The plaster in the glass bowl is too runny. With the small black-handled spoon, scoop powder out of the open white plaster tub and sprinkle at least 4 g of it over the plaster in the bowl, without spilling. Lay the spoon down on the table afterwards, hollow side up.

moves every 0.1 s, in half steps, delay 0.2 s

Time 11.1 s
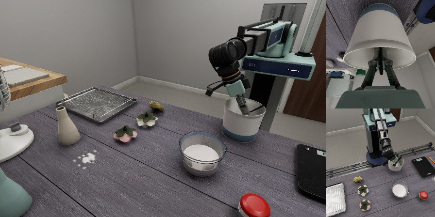C529 R574589398544589486530500595006e565538425

R492508504508500528500
R494496501507500524500
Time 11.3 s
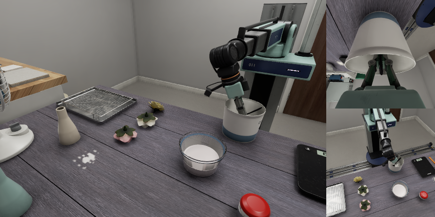C529 R573591398537592488530500595006e568538424

R499486502504500517500
R501478498504500511500
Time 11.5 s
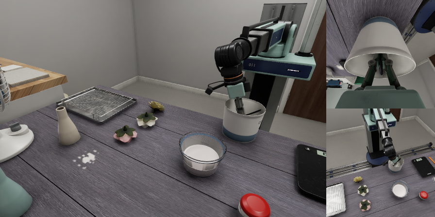C529 R572591399530595490530500595006e571537423

R503474500504500508500
R504474498504500511500
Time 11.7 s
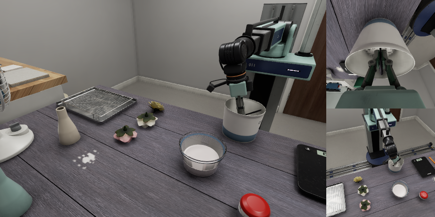C529 R572590399527596491530500595006e572536423

R507474498504500514500
R508474496506500518500
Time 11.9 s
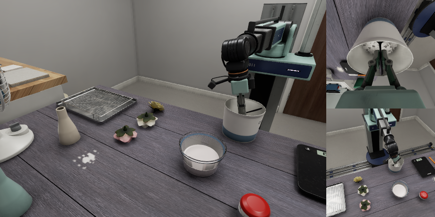C529 R572587399524597493530500595006e574533422

R511474496508500522500
R514476496510500529500
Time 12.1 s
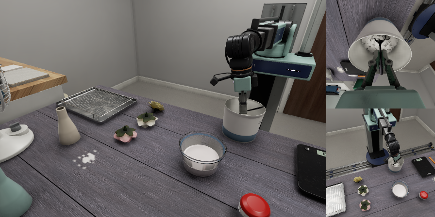C529 R573586398520598494530500595006e576531422

R518474494510500535500
R521476494512500539500
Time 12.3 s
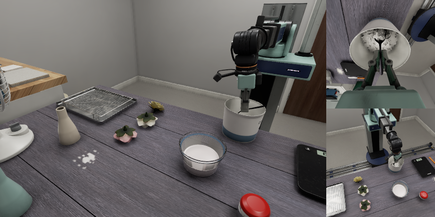C529 R574583398511599497530500595006e582528420

R524478493512500541500
R528480492512500541500
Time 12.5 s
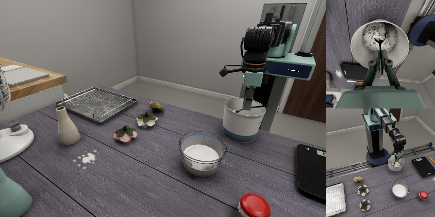C529 R575581397502600499530500595006e586526419

R529480490512500541500
R528480492512500541500
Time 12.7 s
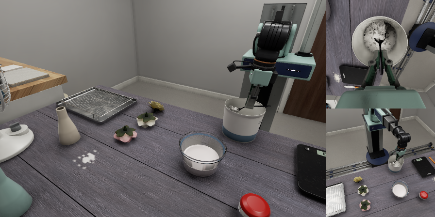C529 R578579397487599504530500595006e598524416

R523478491512500541500
R511476486512500536500
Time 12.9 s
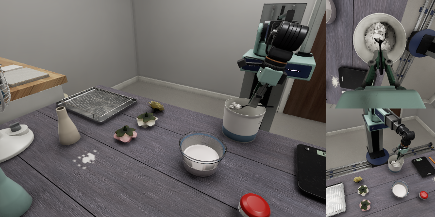C529 R580578396477597507530500595006e602524415

R498474477510500529500
R478480467506500518500
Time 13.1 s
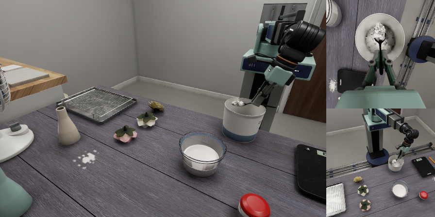C529 R582575395463592512530500595006e612525412

R462486455502500510500
R449494445
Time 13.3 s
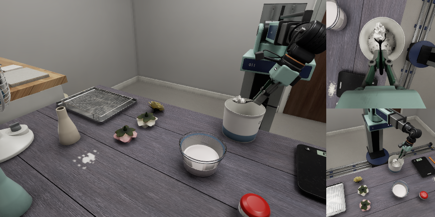C529 R581573392457589514530500595006e614524408

R440498438
R438500433
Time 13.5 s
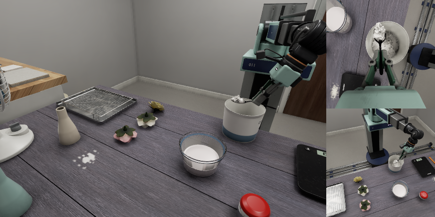C529 R577572388455588514530500595006e611524403

R435500434
R435500434
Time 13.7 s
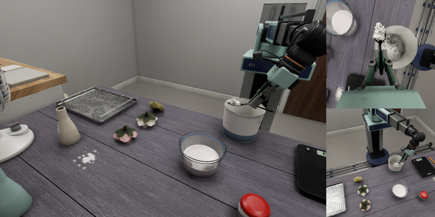C529 R571572382455588514530500595006e606524397

R437500432
R437500432
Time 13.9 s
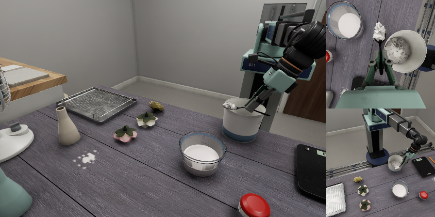C529 R566572376455588514530500595006e601524391

R434500432
R434502432
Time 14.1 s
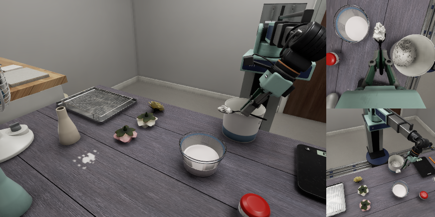C529 R562572371455588514530500595006e598524388

R437502432
R441502436
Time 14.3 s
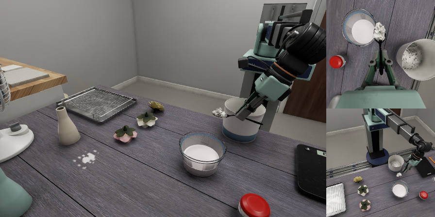C529 R554572364455588514530500595006e590524379

R446502443
R457502454
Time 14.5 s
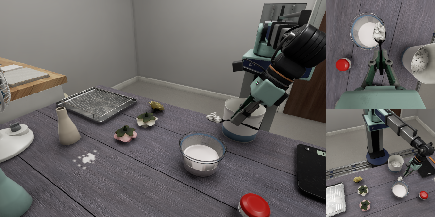C529 R549572358455588514530500595006e585524373

R470502467
R483500483
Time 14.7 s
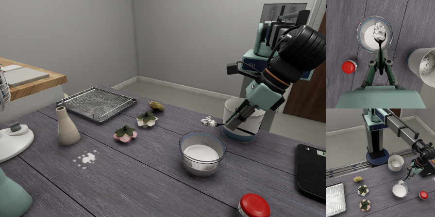C529 R544573354455588514530500595006e581524368

R492500494
hold
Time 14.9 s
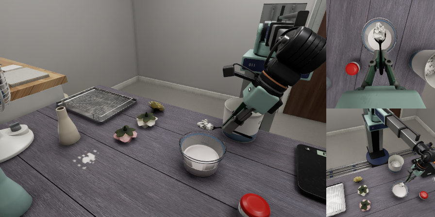C529 R543573352455588514530500595006e579524367

hold
R500504500497500487500
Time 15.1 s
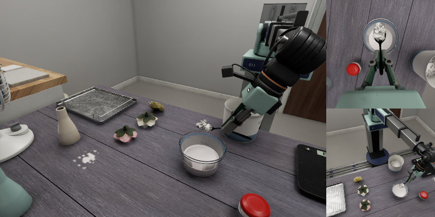C529 R542573351455588514530500595006e579524366

R497508500492500475500
R494510501488500464500
R492510504488500459500
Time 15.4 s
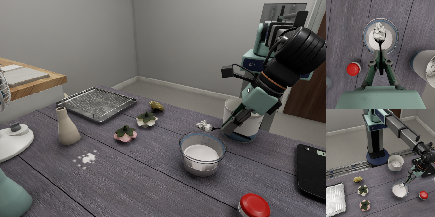C529 R542573351457589514530500595006e578524366

R493508502488500459500
R489506504488500459500
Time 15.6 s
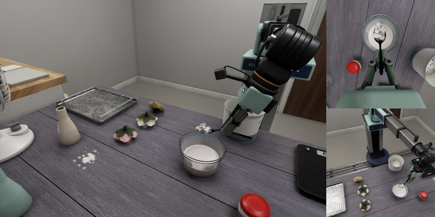C529 R542574352469595510530500595006e569522368

R489504504488500459500
R486504504486500457500
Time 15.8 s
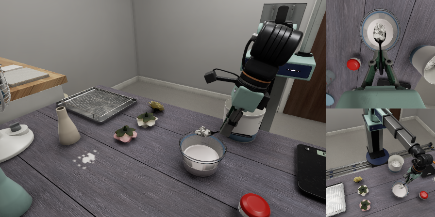C529 R541575352481598506530500595006e562521370

R486504504486500457500
R486504504486500460500
